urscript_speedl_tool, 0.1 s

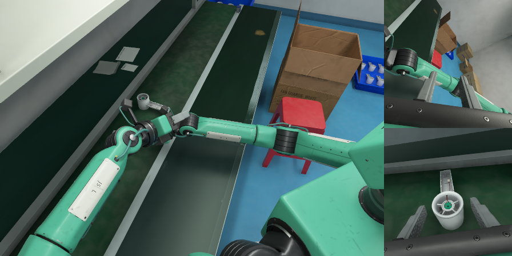R -177 827 701, -88 46 15, 16 0 99, 80. L -25 558 542, 63 29 72, 65 -70 -29, 40. Camera 878, 2 75 67, 100 -2 0

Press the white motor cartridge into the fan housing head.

speedl(in_tool([0.068, 0.002, -0.169, -0.02, 0.04, 0.00]), a=5) # right
rq_move(70) # right
speedl(in_tool([0.000, 0.000, 0.000, 0.00, 0.00, 0.00]), a=5) # left
rq_move(161) # left
